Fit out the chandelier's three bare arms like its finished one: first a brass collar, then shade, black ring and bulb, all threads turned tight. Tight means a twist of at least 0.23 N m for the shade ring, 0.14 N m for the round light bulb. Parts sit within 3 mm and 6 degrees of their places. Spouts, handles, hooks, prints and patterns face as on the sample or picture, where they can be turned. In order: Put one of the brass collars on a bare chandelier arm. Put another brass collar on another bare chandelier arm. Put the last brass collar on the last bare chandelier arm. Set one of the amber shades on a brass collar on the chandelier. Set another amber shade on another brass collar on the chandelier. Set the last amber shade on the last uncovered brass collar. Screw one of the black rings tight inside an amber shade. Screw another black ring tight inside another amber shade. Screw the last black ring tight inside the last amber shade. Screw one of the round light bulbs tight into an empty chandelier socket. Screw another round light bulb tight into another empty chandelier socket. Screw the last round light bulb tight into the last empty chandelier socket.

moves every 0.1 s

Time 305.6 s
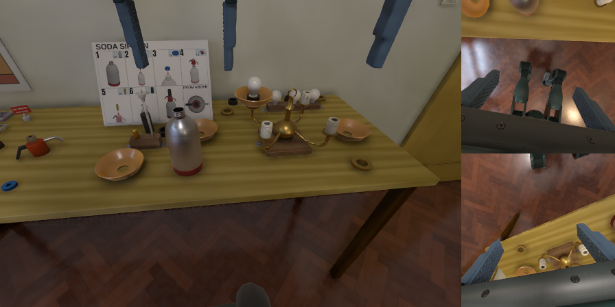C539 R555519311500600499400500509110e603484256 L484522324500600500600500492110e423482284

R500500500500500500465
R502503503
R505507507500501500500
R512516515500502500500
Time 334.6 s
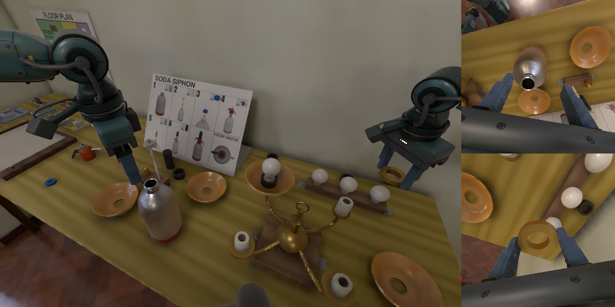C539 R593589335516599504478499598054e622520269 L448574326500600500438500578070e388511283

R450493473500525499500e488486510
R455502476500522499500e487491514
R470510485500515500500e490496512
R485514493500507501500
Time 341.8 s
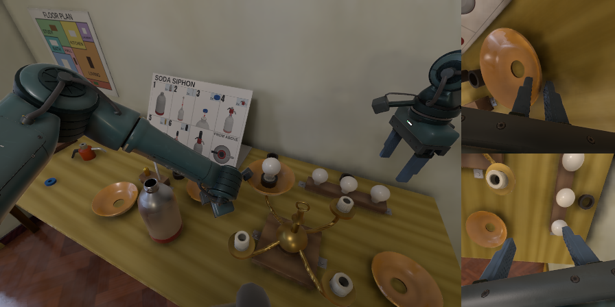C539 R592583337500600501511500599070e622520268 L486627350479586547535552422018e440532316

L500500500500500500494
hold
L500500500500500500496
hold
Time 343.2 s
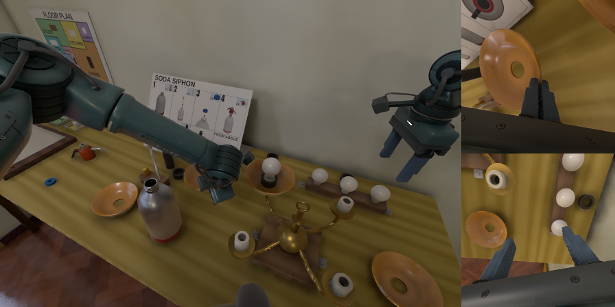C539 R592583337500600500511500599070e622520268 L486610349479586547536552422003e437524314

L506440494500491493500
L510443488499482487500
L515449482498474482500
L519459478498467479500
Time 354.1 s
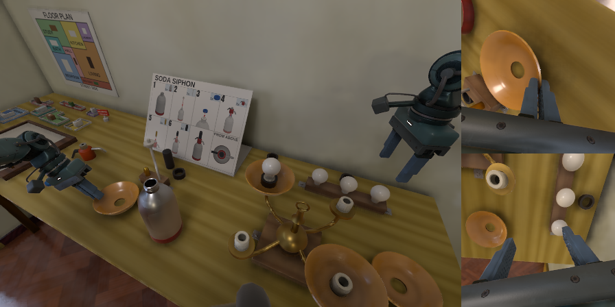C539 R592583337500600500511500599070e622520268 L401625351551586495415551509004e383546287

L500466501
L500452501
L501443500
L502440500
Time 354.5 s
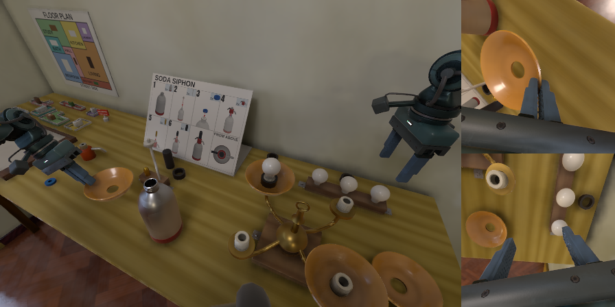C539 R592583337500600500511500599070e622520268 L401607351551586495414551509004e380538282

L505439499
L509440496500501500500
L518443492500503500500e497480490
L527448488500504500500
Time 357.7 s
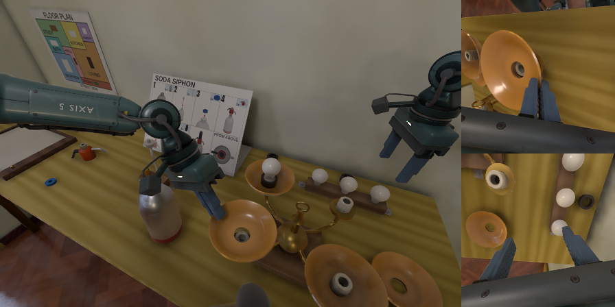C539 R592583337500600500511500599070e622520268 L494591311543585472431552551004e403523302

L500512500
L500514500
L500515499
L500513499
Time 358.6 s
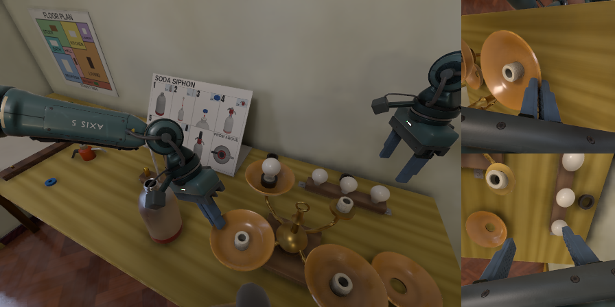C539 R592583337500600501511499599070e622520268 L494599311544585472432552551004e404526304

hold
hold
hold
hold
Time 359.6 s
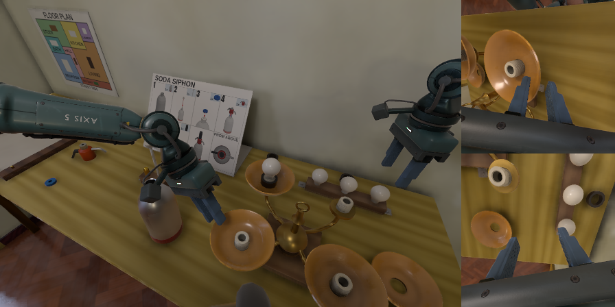C539 R593587335499600496513504599058e623522268 L493596312544585472432552551024e402525302

R511540468482509506500 L479467503502500504500e486479484
R513548462478510507500 L464468501505500508500e479478476
R513550462478511506500 L449474499507500511500
R512549464479510504500e502528504 L438482498508500513500
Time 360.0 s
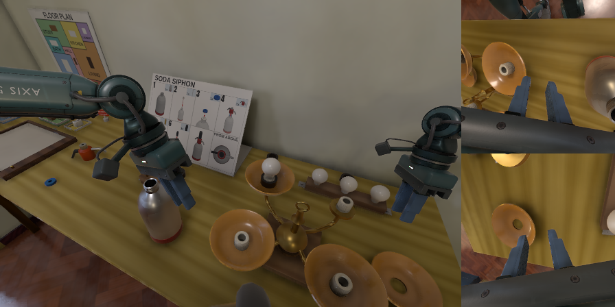C539 R598605320488594468525534590030e624530268 L478583312535591478427541554024e393517292

R510546469482508503500 L434489497509500515500
R506536480488505502500 L433494497509500516500
R502524490495502501500 L433497498509501516500
R500512496 L435501498509501515500
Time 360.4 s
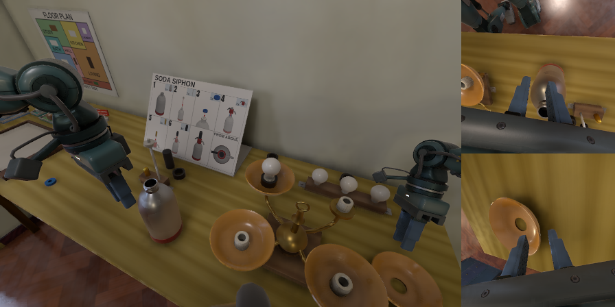C539 R601621310481586452531551580030e624539271 L447579311512599492420514559024e379519276

R500504499500500500500 L441505497508500513500
L459508498506500510500
L476511499503500506500
L490508501
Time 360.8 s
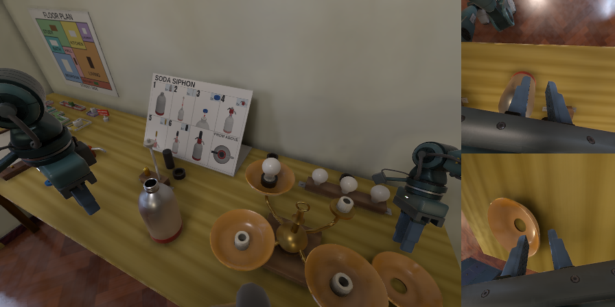C539 R601622310481586452531551580030e624539271 L433582310502600500419501559024e372527265

L497503500500500502500
hold
L500500500
hold
R499503498
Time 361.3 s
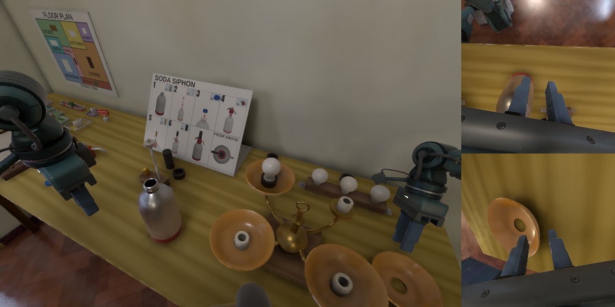C539 R601622310481586452531551580030e624539271 L432583310500600500419500559024e372527265

R499507495
R498512492
R497515490
R497514491499500500500e503508497
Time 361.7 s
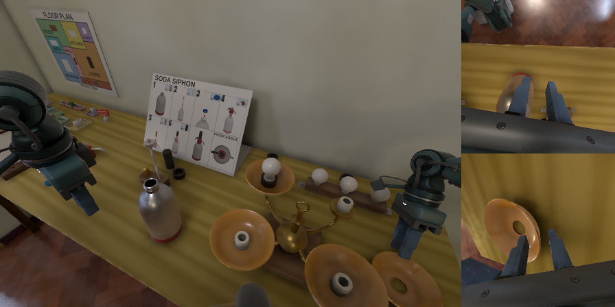C539 R600626307481586452531551580030e625541270 L432583310500600500419500559024e372527265

R498510494499500500494e501508496
Re501507497
R500501499500500500494
hold
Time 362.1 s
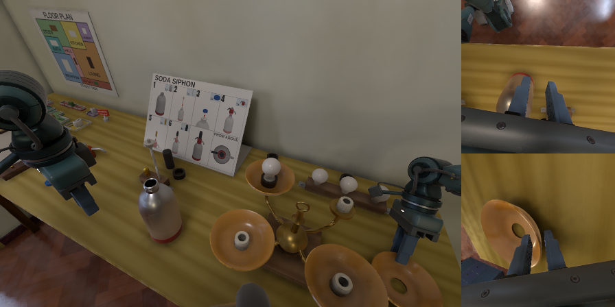C539 R599629305481585452531552580018e625544269 L432583310500600500419500559024e372527265

R500500500500500500494
hold
R500500500501500500496
hold
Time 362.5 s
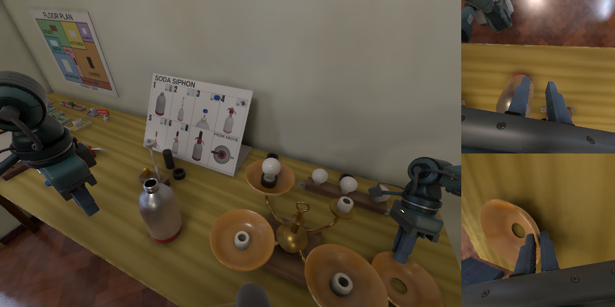C539 R599629305481586452531552580008e625543268 L432583310500600500419500559024e372527265

R500500500500500500497
hold
R500501501
hold
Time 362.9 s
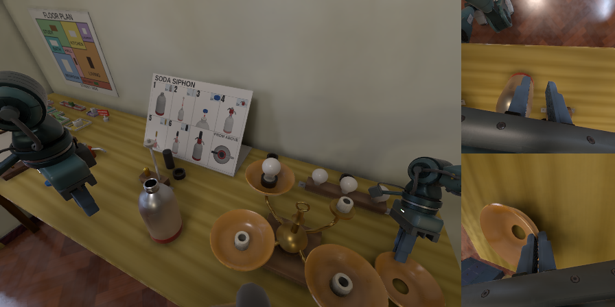C539 R600628305482586452531552580004e625543269 L432583310500600500419500559024e372527265

R500501500500500500497
hold
hold
R500493500501500501504
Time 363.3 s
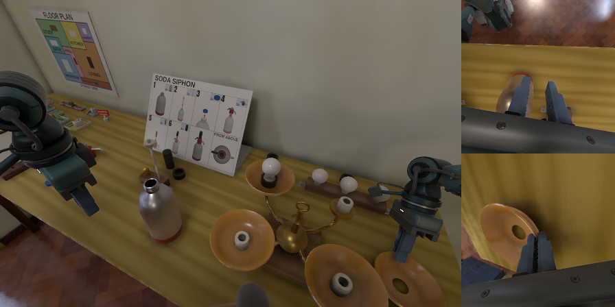C539 R600628305482585451531552579003e625543269 L432583310500600500419500559024e372527265

R500481500
R498463502501502500500
R494449505500505499500e504480491
R488441512500512498500
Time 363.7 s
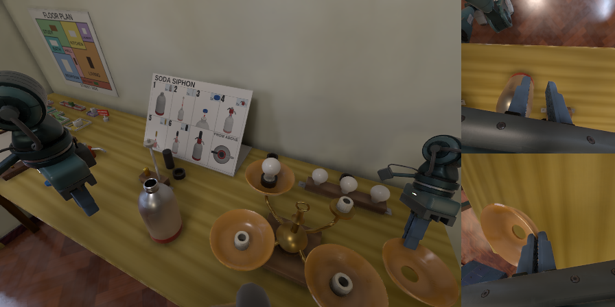C539 R598615307480586453534551579003e627538265 L432583310500600500419500559024e372527265

R482441518501518498500
R475447525501525498500
R469455531500531499500
R466464535498534500500
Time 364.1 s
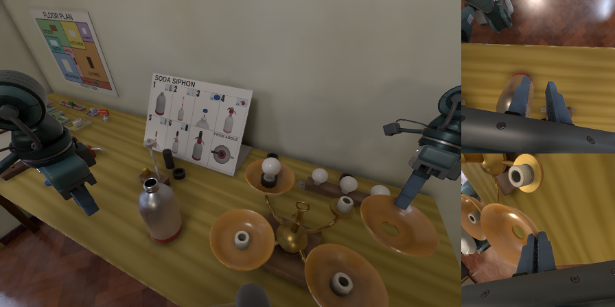C539 R587590319466587465565548559003e626531265 L432583310500600500419500559024e372527265

R468473534497534501500e491488513
R476487526498526501500
R485500516498516501500
R493505507499507501500
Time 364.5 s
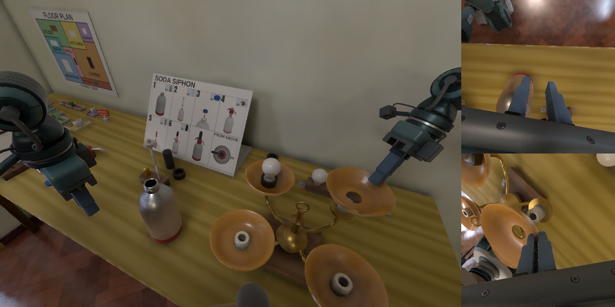C539 R578586328456586475580551533003e623528270 L432583310500600500419500559024e372527265

hold
hold
hold
R503505505
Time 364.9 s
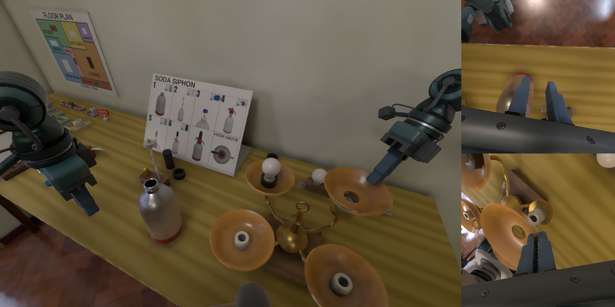C539 R577587328455586476580551533003e623529270 L432583310500600500419500559024e372527265

R506510510
R506515510
R504516507
R502514503
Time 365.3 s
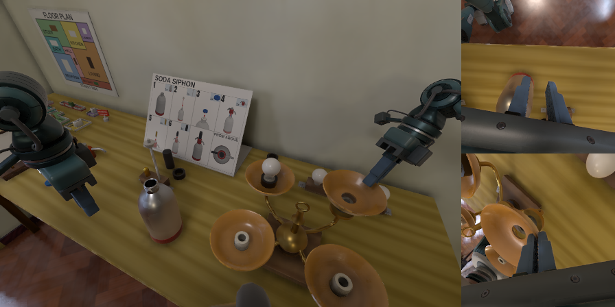C539 R579592332455586476580551533003e621531273 L432583310500600500419500559024e372527265

R501512501
R500512500
R500514500
R500514500
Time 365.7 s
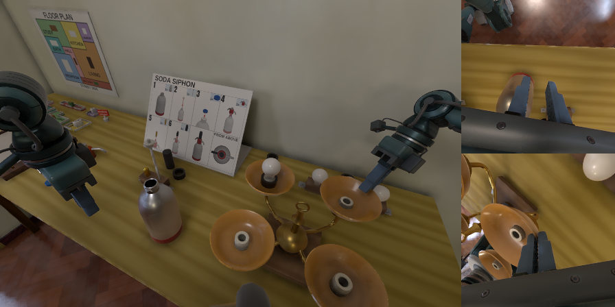C539 R580598332455586476580551533003e621533274 L432583310500600500419500559024e372527265

R500512500
R500508500
hold
hold
hold
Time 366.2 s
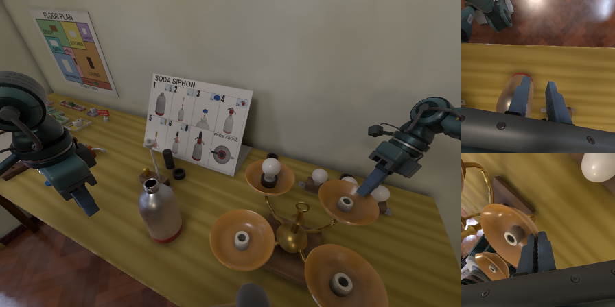C539 R580601332455586475579551533003e621535275 L432583310500600500419500559024e372527265

R500500500500500500520
hold
hold
hold
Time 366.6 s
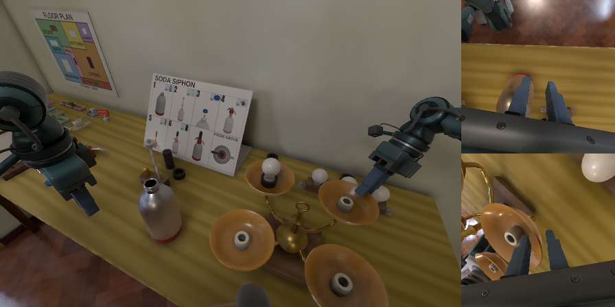C539 R579601332455586475579551533023e621535275 L432583310500600500419500559024e372527265

hold
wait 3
R504494502 L501495504500501500535
R507486504501500499500 L504489511500504500500
R509481505503501494500 L508485525500508502500
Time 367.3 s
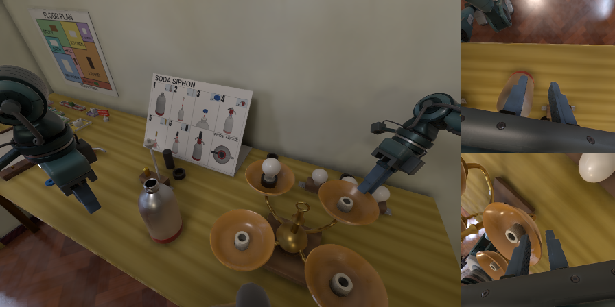C539 R581598333455586476580550533023e621534274 L433581312500600500421500561037e373525267

R509480504506501488500e501480494 L512485539499512503500
R507480504509500483500e501477492 L516487549499516503500
R505481503510500481500 L518489554499518503500
R505482502511500480500 L519490556499518504500
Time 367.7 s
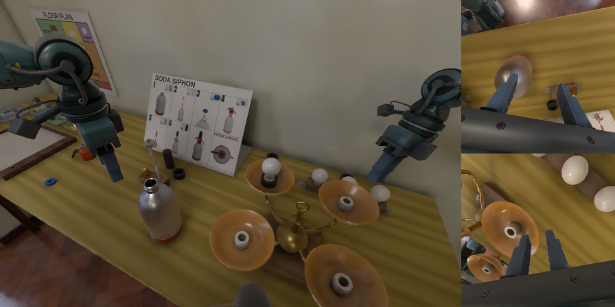C539 R584590335475596487589528537023e622525271 L439575331495600499436498577059e385515283

R505482502510500480500 L519492557499518504500
R504485502508500484500 L518494556498518504500
R503490502505500489500 L517497556498518504500
R502496501503500495500 L518505556498518504500e551505534
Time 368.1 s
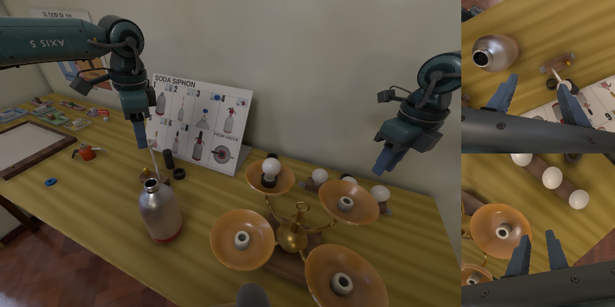C539 R586584336497600499592503539023e621520269 L446572352490599497455498589059e404514300

L517514554498518503500
R500500500 L514528548498516503500
L511541539499513503500
L507551527500508502500
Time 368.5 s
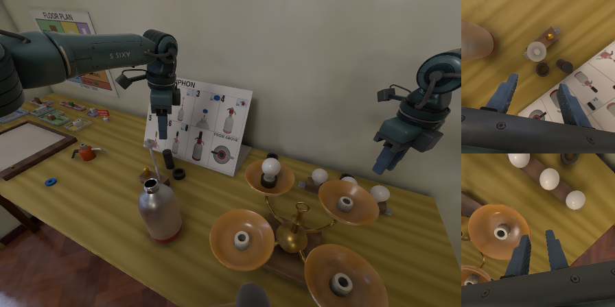C539 R586584336500600500592500539023e621519269 L453583375484599496480500598059e425523312

L504556516500505501500
L501560508
L500561503
L499557501
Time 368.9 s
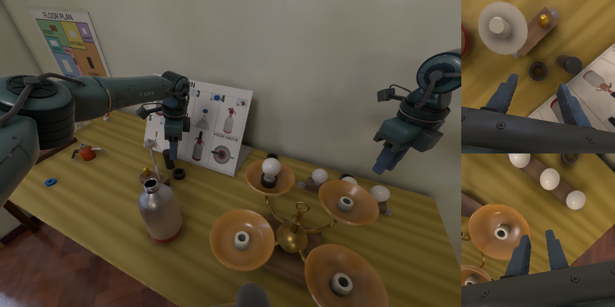C539 R586584336500600500592500539023e621519269 L455607380483599497484501599059e432537316

L499551500
L499537500
L500523499
L500510500
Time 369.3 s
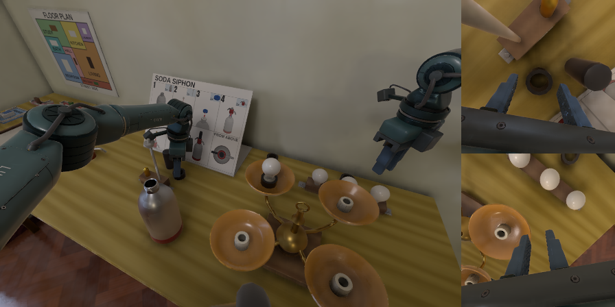C539 R586584336499600500592500539023e621519269 L455624380483599497484500599059e435547316

L500503500500501500500
hold
L500500500
hold
L500501500
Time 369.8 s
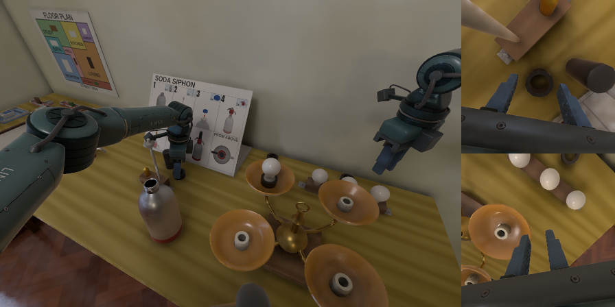C539 R586584336499600500592500539023e621519269 L454625380483599497485500599059e435548316

L500506501
L499512502500500501500
L499515501
L499514501501500501481
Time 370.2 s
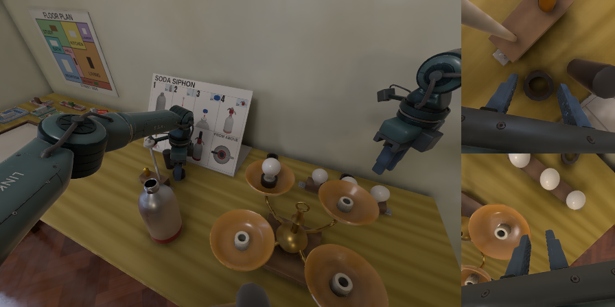C539 R586584336499600500592500539023e621519269 L454628380483598497485500599059e437551316

L499509500
L499503500500500500500
hold
hold
